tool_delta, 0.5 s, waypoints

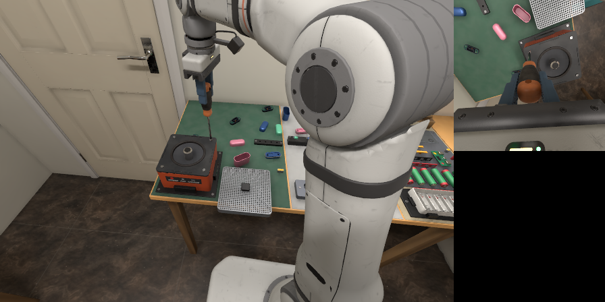R -57 312 486, 1 100 0, -35 1 -94, 31. Base. Head 8 48. Camera 580, 0 74 67, 100 0 0

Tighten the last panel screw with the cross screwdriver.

R500496504499500635491 B500500500
